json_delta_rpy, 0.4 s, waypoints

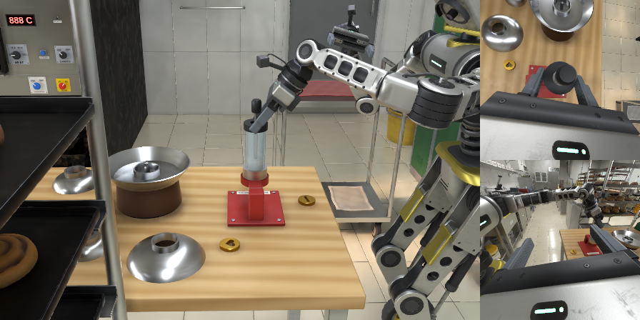R 329 -100 349, 9 99 -7, 96 -7 26, 110. L 609 226 226, 59 -5 -81, -9 -100 0, 58. Camera 624 1298 607, 2 -91 -41, -100 -3 0

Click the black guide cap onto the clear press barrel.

{"right": {"position": {"x": -0.3, "y": -0.1, "z": -0.1}}, "left": {"position": {"x": -0.2, "y": 0.1, "z": 1.9}, "grip": 0.73}}
